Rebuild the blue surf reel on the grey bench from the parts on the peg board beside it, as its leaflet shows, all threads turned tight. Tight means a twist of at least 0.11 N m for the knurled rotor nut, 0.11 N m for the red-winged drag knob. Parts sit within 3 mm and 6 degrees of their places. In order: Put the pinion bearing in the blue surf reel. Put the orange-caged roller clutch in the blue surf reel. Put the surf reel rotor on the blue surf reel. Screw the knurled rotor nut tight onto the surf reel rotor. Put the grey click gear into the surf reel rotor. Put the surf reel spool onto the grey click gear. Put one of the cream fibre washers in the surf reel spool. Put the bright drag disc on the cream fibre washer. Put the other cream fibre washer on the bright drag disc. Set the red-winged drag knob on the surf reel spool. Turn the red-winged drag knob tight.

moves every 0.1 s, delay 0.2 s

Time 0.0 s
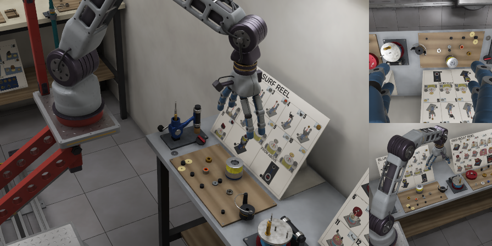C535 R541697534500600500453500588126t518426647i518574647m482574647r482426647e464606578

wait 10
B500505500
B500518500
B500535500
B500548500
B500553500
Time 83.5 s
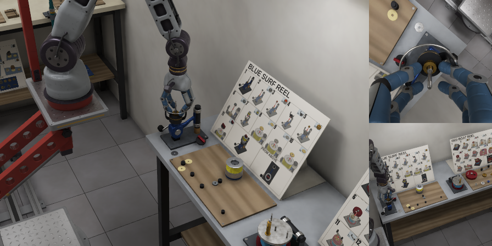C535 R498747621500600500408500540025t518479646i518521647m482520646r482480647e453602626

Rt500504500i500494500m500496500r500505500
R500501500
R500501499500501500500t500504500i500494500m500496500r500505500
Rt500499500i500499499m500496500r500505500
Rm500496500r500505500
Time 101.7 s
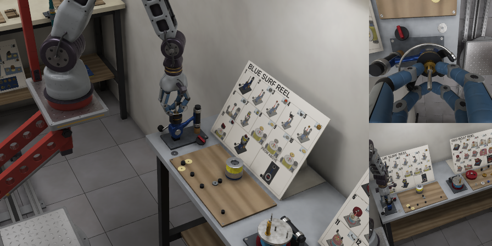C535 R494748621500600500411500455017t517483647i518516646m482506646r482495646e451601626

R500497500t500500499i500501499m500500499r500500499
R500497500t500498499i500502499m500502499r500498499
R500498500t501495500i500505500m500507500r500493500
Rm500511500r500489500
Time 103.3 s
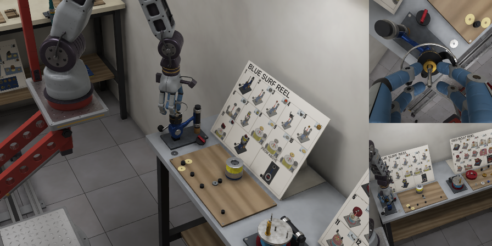C535 R492747618500600500486500401023t518480647i518519646m482519646r482481646e449600624

R503500492500443500500
R504500493500444500500
R505500494500444500500
R507500495501443500500
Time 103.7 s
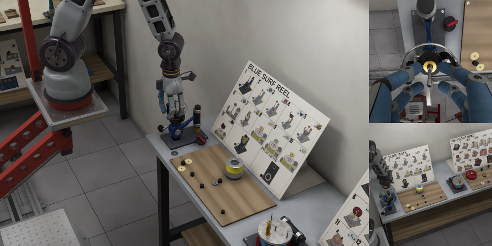C535 R493747614500600500561500421025t518480647i518520646m482520646r482480646e450601622

R508500496501443500500
R508500498500443500500
R508500500500443500500
R508500502500443500500
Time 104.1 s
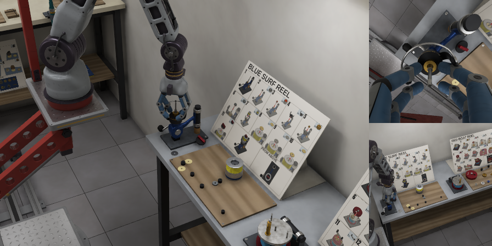C535 R496747613500600500599500488025t518480647i518520646m482520646r482480646e451602621

R508500503500444500500
R507500504500444500500
R506500505500444500500
R505500507501443500500
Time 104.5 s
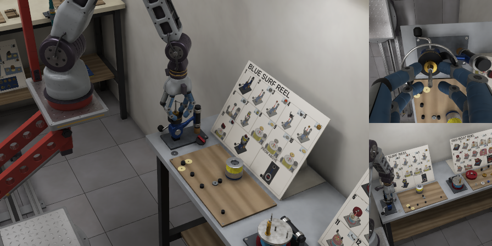C535 R498746614500600500584500554025t518480647i518520646m482520646r482480646e452602622

R503500508501443500500
R502501507500450500500
R500500505500463500500
R500500503500478500500
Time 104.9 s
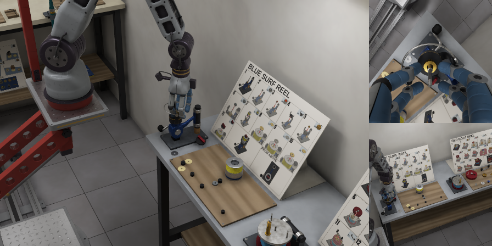C535 R500746616500600500522500598025t518480647i518520646m482520646r482480646e453603623

R500500501500490500500
hold
R500500500
hold
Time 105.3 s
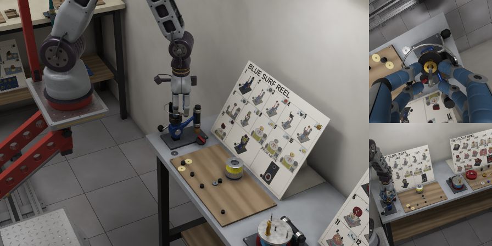C535 R500747617500600500494500600025t518480647i518520646m482520646r482480646e454603624

R500498500
R500488500
R500476500
R500464500
